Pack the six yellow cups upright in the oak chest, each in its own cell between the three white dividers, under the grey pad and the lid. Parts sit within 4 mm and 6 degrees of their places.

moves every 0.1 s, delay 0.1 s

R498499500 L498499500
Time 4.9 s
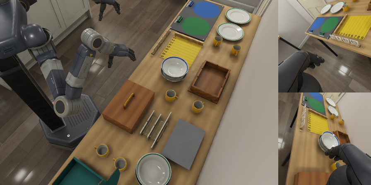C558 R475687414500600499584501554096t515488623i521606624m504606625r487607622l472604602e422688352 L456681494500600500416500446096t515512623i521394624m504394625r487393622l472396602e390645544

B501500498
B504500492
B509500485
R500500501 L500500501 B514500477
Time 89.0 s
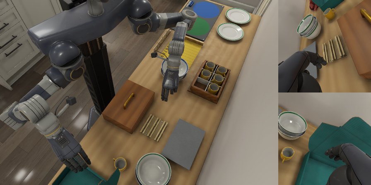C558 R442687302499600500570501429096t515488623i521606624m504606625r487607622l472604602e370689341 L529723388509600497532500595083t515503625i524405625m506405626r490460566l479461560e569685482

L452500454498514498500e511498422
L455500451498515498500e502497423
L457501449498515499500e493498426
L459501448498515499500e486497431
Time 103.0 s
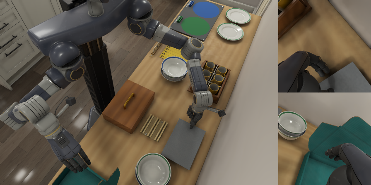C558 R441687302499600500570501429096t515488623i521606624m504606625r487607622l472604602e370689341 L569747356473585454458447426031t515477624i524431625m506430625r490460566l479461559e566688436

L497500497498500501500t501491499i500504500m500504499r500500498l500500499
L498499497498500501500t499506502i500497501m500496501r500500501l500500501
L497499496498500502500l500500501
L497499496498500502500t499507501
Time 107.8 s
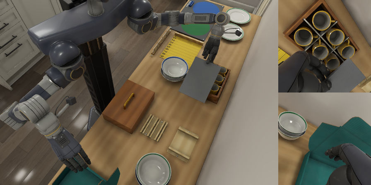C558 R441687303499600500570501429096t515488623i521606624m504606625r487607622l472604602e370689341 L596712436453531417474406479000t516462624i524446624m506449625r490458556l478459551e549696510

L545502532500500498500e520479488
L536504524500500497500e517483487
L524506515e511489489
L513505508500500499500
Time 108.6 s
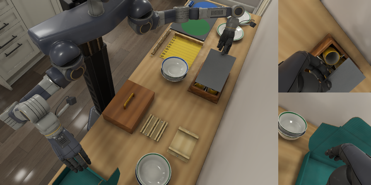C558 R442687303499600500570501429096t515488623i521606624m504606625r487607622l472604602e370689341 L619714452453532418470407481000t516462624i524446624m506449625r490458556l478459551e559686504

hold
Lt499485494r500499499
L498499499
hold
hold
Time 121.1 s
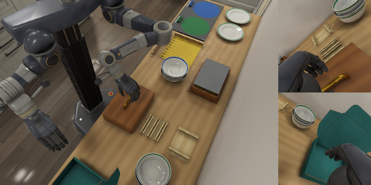C558 R417687321499600500574501433096t515488623i521606624m504606625r487607622l472604602e344689355 L484720382500600500417500555043t515482624i521425626m504424626r488424622l472424609e526666441

L500514502t500496500i500506500m500506500r500505500l500505500
L499514501t500496500i500506500m500506500r500505500l500505500
L499513501t500496500i500506500m500506500r500505500l500505500e498504498
L500510501t500496500i500506500m500506500r500505500l500505500
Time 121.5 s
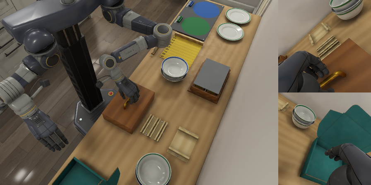C558 R417687321499600500574501433096t515488623i521606624m504606625r487607622l472604602e344689355 L483727382500600500417500556030t515477624i521433626m504432626r488431622l472431609e526670441

L500507501t500495500i500506500m500506500r500505500l500505500
L500504502t500495500i500506500m500506500r500505500l500505500
Lt500495500i500506500m500506500r500505500l500505500
Lt500495500i500506500m500506500r500505500l501505500
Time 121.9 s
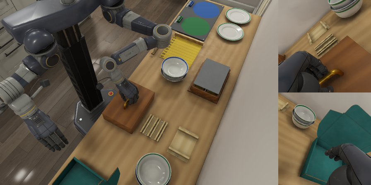C558 R417687321499600500574501433096t515488623i521606624m504606625r487607622l472604602e344689355 L483730382500600500417500556017t515472624i521440626m504439626r488437622l472438609e526671441

Lt500495500i500506500m500506500r500505500l501505500
Lt500495500i500506500m500506500r500505500l500505500
Lt500495500i500502499m500505499r500505500l500505500
Lt500495500r500505500
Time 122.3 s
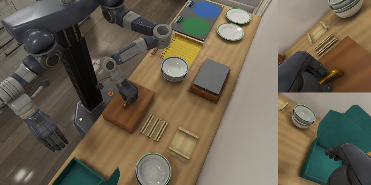C558 R417687321499600500574501433096t515488623i521606624m504606625r487607622l472604602e344689355 L484730382500600500417500556005t516466625i521445627m504447626r488443622l472444609e526671441

Lt499495500r500505500
Lt499495500
Lt500494498i500503499r500506500
Lt503478490i499512495m500505497r500504498
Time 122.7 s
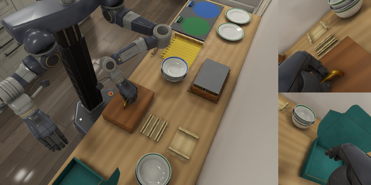C558 R417687321499600500574501433096t515488623i521606624m504606625r487607622l472604602e344689355 L483730382500600500417500556000t515462625i521446625m504449625r488448622l472446609e526671441

Lt505464479i498520490m500510494r501507497l501502499
Lt506460475i498522488m501510494r501508496l501503499
L500498501t505464477i498523488m501508496r501506497
Lt504466479
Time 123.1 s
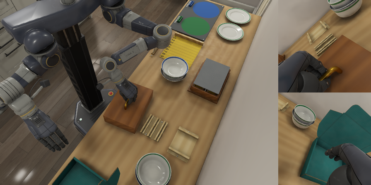C558 R417687320499600500574501433096t515488623i521606624m504606625r487607622l472604602e344689355 L484730382500600500417500556000t516455622i521447625m505453623r488452621l473448609e526671441

L500497501i498524487m500507496r501504498l500502499
Li498526487m502507496
L500497501
hold
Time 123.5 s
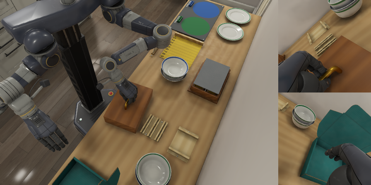C558 R417687321499600500574501433096t515488623i521606624m504606625r487607622l472604602e344689355 L484730382500600500417500556000t517456622i522447625m507454623r488453621l472449608e526671441

Lt503465479l500501500
L500494502
L500485502
L504474503t502465479l501502500
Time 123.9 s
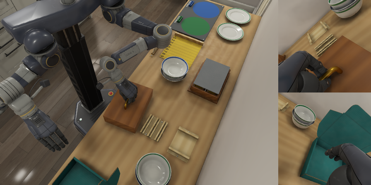C558 R417687321499600500574501433096t515488623i521606624m504606625r487607622l472604602e344689355 L484728382500600500417500556000t517456622i522447625m507454623r488453621l472448609e526671441

Re501499499 L511461506e507478510
L521452510e513474521
L536454515500501500500l501503499e518476536
L548462520500502500500e522484550
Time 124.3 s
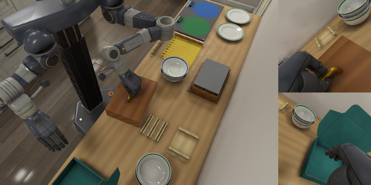C558 R417687320499600500574501433096t515488623i521606624m504606625r487607622l472604602e344689355 L490712384500600499417500556000t517456622i522447625m507455623r488453621l473449609e529663446

L555471523500502500500e521492558
L558479525500502500500i497526486e516497561
L559485525500502500500t501465479e510501560
L560488525500502499500r500502499e505504558
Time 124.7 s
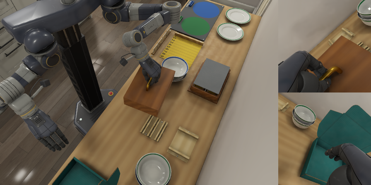C558 R417687321499600500574501433096t515488623i521606624m504606625r487607622l472604602e344689355 L515701394499600500419500559000t517456623i521447625m507455623r488454620l473449609e538659471

L560492525500502499500e501509554
L561495525500502500500t501466479e497510548
L561497525500502500500r501503499e495510541
Re501499500 L561497525500502499500e494509534
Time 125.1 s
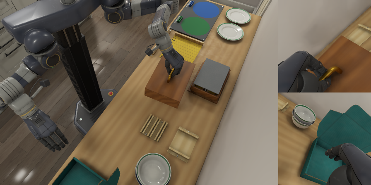C558 R417687321499600500574501433096t515488623i521606624m504606625r487607622l472604602e344689355 L542698404499600500421500561000t517456622i521448625m507455622r488454621l473450609e539662494

Re501500498 L561498525500502499500e493509527
L560499525500502499500t500466480e495509520
L560499524500503499500e496508513
L560500524e498506506
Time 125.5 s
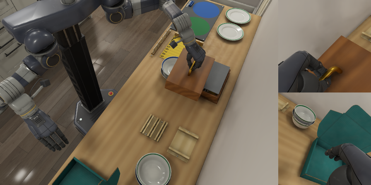C558 R417687321499600500574501433096t515488623i521606624m504606625r487607622l472604602e344689355 L569698415500600500423500564000t517456623i521448625m507455622r488454621l473450609e536666507

L560502525500502500500e499506502
L557504524500502500500e501505496
L552506521500502499500i497526485e503506490
L542508517e503506489
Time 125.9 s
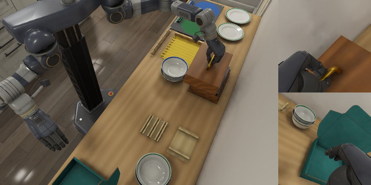C558 R417687321499600500574501433096t515488623i521606624m504606625r487607622l472604602e344689355 L595701425499600500425499566000t517456623i521448625m507455622r488454621l473450609e536669508

L526510511500501499500t499466480e502505492
L513508505i497525486l502503499e502504493
L504503502e501502496
L499498500e500499499
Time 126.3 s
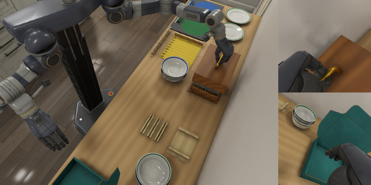C558 R417687321499600500574501433096t515488623i521606624m504606625r487607622l472604602e344689355 L606706430499600499426500567000t517457623i521448625m507455622r488454621l473450609e537672505

hold
hold
hold
hold
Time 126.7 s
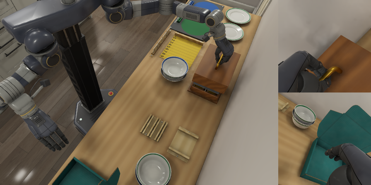C558 R417687321499600500574501433096t515488623i521606624m504606625r487607622l472604602e344689355 L606706430500600499426500567000t517457623i521448625m507455622r488454621l473450609e537672505

L498498500
L497498500
hold
Lt498466481
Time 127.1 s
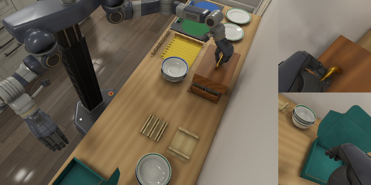C558 R417687321499600500574501433096t515488623i521606624m504606625r487607622l472604602e344689355 L606706429500600500426500567000t517457623i521448625m507455622r488454621l473450609e537672505

hold
L499498500
L499503499501501500500t498466480
L498510498
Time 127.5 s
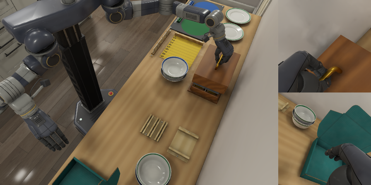C558 R417687321499600500574501433096t515488623i521606624m504606625r487607622l472604602e344689355 L606706429500600500426500567000t517457623i521448625m507455622r488454621l473450609e536672505

L498516498501501500500
L498519499501501500500
L499517500
L499514500
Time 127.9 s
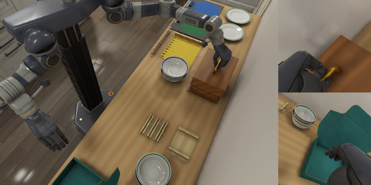C558 R417687321499600500574501433096t515488623i521606624m504606625r487607622l472604602e344689355 L605714428499600501427498568000t517457623i521448625m507455622r488454621l473450609e536676504

L499511501
L498509501
L498504501
Lt497467481
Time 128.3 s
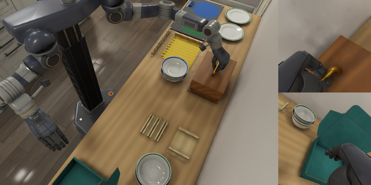C558 R417687321499600500574501433096t515488623i521606624m504606625r487607622l472604602e344689355 L605720428499600501427498568000t517457623i521448625m507455622r488454621l473450609e536679504

hold
hold
L499502500e501499498
L500508500500500501500e501501496
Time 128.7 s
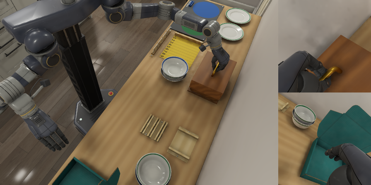C558 R417687321499600500574501433096t515488623i521606624m504606625r487607622l472604602e344689355 L605720428499600501427499568000t517457623i521448625m507455622r488454621l473450609e536680504

L500511500e501504495
L500511500500500501500i497526486e500505496
L500509501e500505496
L499505501i497526485l502503499e500504497
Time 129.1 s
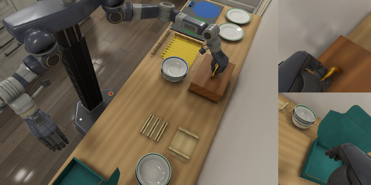C558 R417687321499600500574501433096t515488623i521606624m504606625r487607622l472604602e344689355 L606726428497600501427497568000t517457623i521448625m507455622r488454621l473450609e536681503

L499503501e501500498
L499502501
hold
Lr500502499
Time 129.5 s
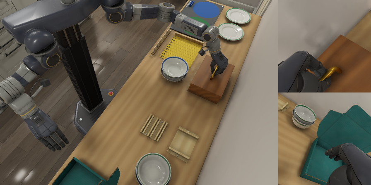C558 R417687321499600500574501433096t515488623i521606624m504606625r487607622l472604602e343689355 L606728428497600501427497568000t516457623i521449625m507455622r488454621l473451609e536682503

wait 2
L499500501t497482492i498513494m499503498r500501500l501502499
L499499501t501500500i500501500m500501500r501500500l501500500
L499498501t500501500i501499500m501498500r500498500l500498500
Lt500502500i501498500m501497500r500497500l500497500
L499497500t499503500i500497500m501496500r500496500l500496500
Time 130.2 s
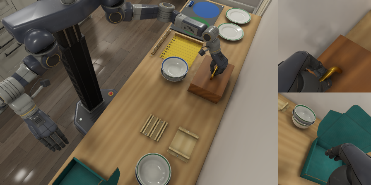C558 R417687321499600500574501433096t515488623i521606624m504606625r487607622l472604602e344689355 L606728428497600502427497568000t518459623i521447625m507454622r488453621l473450609e535682503

Lt498509500i500492500m502488502r500489500l500486500
L499497500t498518501i500485500m501479503r500478501l499482501
L498497501t498524501i500480500m498470502r500477501l500475501
L499492501t499520500i500481500m498480501r500477500l500483500
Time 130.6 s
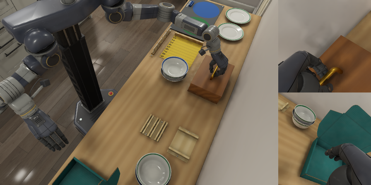C558 R417687321499600500574501433096t515488623i521606624m504606625r487607622l472604602e344689355 L606727428497600501427497568030t516476624i522431625m508432625r488432622l472428610e536682503

L500485501i499488500m499488500r500488500l501488499
L499479501m498495500r500493500l500494499
L498475502t500502500
L497469509i500499500m498498500
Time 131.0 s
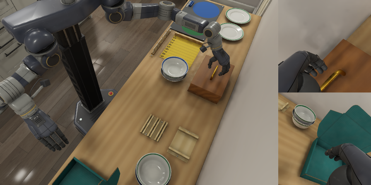C558 R417687321499600500574501433096t515488623i521606624m504606625r487607622l472604602e344689355 L606720428498600501427497568054t515488624i521419625m506419625r488419622l472416609e536679503

L494465517e499481513
L492465525e496483519
L491469529
L492478525
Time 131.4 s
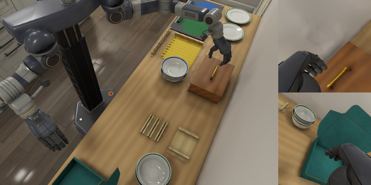C558 R417687321499600500574501433096t515488623i521606624m504606625r487607622l472604602e344689355 L603706436498600501427497568055t515489624i521418625m504418625r488418622l472416609e535673509

L495486516
L497493508
hold
hold
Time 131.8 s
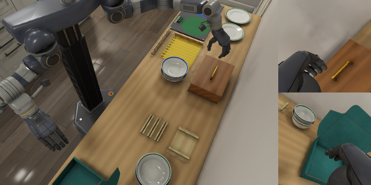C558 R417687321499600500574501433096t515488623i521606624m504606625r487607622l472604602e344689355 L602701442498600501427497568055t515489624i521418625m504418625r488418622l472416609e533671514

hold
hold
hold
hold
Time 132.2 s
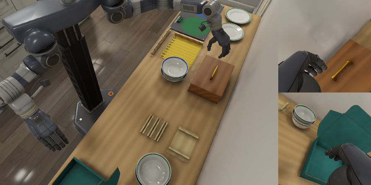C558 R417687321499600500574501433096t515488623i521606624m504606625r487607622l472604602e344689355 L601701442497600501427497568055t515489624i521418625m504418625r488418622l472416609e533671514

L500500501
hold
hold
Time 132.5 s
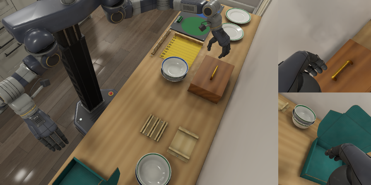C558 R417687321499600500574501433096t515488623i521606624m504606625r487607622l472604602e344689355 L602701442497600501427497568055t515489624i521418625m504418625r488418622l472416609e533671514

hold
hold
hold
hold
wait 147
done
